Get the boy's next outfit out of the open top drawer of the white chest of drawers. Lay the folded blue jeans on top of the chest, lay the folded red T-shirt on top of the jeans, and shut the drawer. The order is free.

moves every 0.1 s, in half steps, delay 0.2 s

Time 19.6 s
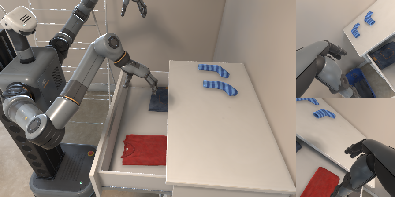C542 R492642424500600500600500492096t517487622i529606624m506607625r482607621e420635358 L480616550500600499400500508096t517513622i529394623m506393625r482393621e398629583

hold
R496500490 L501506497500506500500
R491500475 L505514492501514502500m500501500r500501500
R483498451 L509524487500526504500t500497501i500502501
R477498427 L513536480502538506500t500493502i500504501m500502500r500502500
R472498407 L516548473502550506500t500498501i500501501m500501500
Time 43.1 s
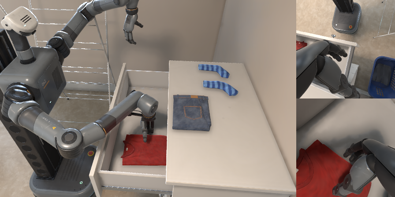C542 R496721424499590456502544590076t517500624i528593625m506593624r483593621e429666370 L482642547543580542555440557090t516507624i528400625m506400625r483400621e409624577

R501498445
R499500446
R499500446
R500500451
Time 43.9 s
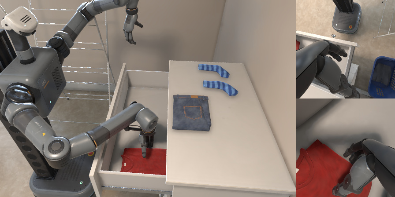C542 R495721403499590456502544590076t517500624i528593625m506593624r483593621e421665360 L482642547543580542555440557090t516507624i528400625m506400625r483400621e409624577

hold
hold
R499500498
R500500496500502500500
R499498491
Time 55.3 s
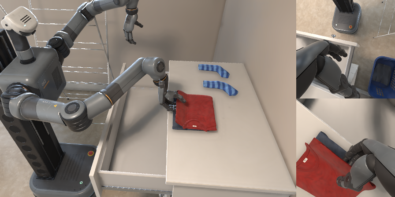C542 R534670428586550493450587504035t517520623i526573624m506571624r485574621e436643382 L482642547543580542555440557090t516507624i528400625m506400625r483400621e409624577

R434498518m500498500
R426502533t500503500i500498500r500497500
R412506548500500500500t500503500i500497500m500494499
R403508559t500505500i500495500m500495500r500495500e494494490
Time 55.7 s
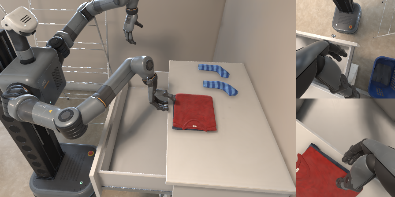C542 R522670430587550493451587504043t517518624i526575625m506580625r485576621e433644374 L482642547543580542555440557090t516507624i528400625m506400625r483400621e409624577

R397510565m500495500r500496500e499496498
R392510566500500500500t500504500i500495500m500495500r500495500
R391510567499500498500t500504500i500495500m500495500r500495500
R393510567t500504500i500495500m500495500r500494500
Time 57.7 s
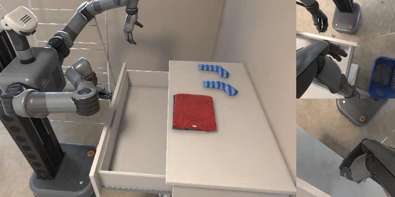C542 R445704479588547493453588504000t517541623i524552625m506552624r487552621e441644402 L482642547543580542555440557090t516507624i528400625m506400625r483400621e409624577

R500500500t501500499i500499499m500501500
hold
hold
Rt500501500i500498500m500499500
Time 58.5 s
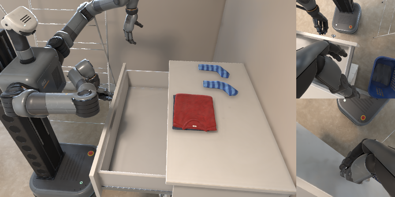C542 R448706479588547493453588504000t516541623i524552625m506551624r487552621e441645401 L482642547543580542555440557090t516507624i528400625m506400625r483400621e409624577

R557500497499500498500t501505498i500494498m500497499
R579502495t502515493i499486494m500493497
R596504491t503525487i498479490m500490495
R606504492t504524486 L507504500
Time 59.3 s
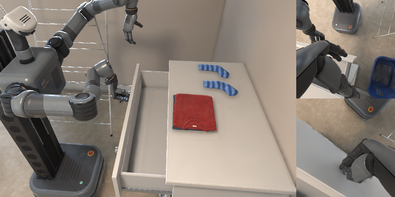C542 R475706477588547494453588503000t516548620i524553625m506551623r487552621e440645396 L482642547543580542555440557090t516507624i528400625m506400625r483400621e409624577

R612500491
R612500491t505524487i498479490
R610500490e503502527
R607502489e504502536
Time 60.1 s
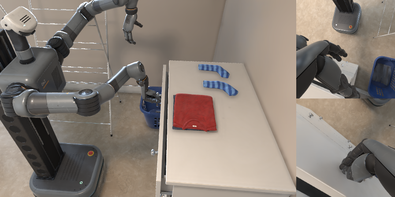C542 R516706474588547493453588503000t516549620i524553625m506551624r487552621e441647404 L482642547543580542555440557090t516507624i528400625m506400625r483400621e409624577

R532502494
hold
hold
hold
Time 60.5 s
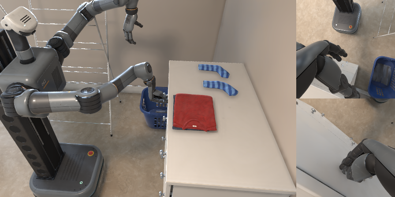C542 R524706473588547493453588503000t516549620i524553625m506551624r487552621e442648409 L482642547543580542555440557090t516507624i528400625m506400625r483400621e409624577

R502500499
R504500500
R509500499
R513500499
R516500499
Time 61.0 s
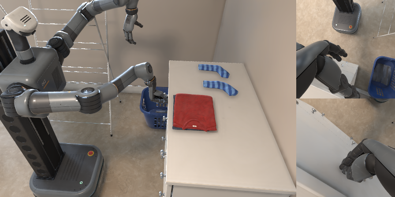C542 R525706473588547493453588503000t516549620i524553625m506552624r487552621e442648409 L482642547543580542555440557090t516507624i528400625m506400625r483400621e409624577

R516500499
R500500500500500500500
hold
hold
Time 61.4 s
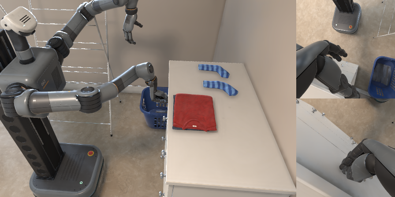C542 R526706473588547493453588503000t516549620i524553625m506552624r487552621e441649411 L482642547543580542555440557090t516507624i528400625m506400625r483400621e409624577

hold
hold
hold
R493500500t505523487i498479490
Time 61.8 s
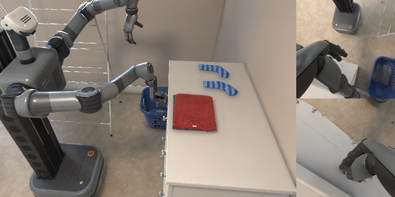C542 R526706473588547493453588503000t516549620i524553625m506552624r487552621e442649410 L482642547543580542555440557090t516507624i528400625m506400625r483400621e409624577

R484496501501500502500t503506498i500496498m500505501r499513503
R472494501500500504500t499471506i503529504m500535505r497534504
R462492503500500507500t496447503i504545500m500548503r496545501
R453488504501502509500t499444501i505547497m500546499r497535498
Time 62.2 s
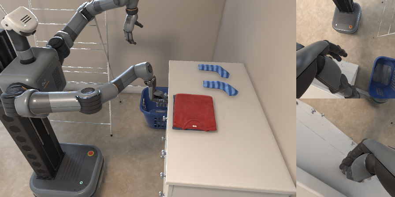C542 R524705473588547493453588503000t516548620i524554625m506552624r487555622e442648409 L482642547543580542555440557090t516507624i528400625m506400625r483400621e409624577

R446486504501502509500t502461496
R443488503501500509500i502515496m500511497r499512497
R444488505501500509500
R453490504501500509500t501498500i500501500m500501499
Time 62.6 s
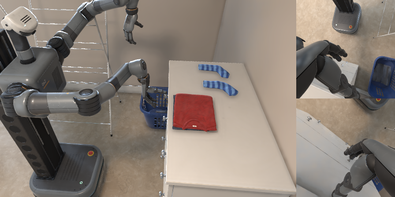C542 R513703474585553493447585504096t516490623i529604624m506605626r483600623e441646405 L482642547543580542555440557090t516507624i528400625m506400625r483400621e409624577

R462492503500500507500e498488489
R472494501e500490496
R482494502499500503500e500492500
R491498501
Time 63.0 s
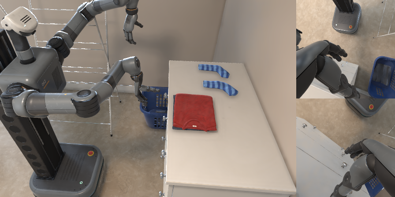C542 R503701474582557494443582504096t517487621i529606624m506607625r482607621e441644401 L482642547543580542555440557090t516507624i528400625m506400625r483400621e409624577

R497500499501500502500
hold
hold
hold
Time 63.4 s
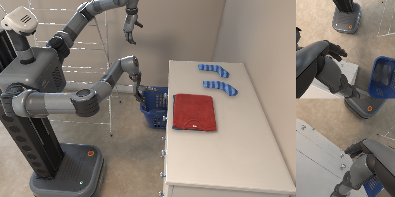C542 R501701475581559494442581504096t517487622i529606624m506607625r482607621e441643400 L482642547543580542555440557090t516507624i528400625m506400625r483400621e409624577

hold
hold
hold
hold
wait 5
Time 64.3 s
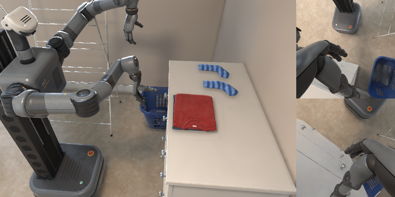C542 R501701475581559494442581504096t517487622i529606624m506607625r482607621e441643400 L482642547543580542555440557090t516507624i528400625m506400625r483400621e409624577

hold
hold
hold
hold
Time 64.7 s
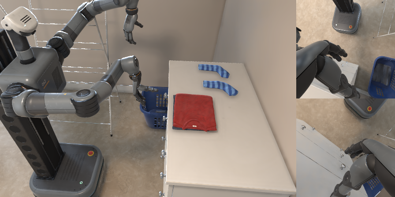C542 R501701475581559494442581504096t517487622i529606624m506607625r482607621e441643400 L482642547543580542555440557090t516507624i528400625m506400625r483400621e409624577

hold
hold
hold
hold
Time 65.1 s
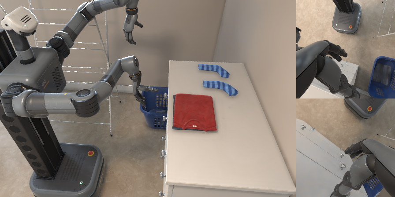C542 R501701475581559494442581504096t517487622i529606624m506607625r482607621e441643400 L482642547543580542555440557090t516507624i528400625m506400625r483400621e409624577

done
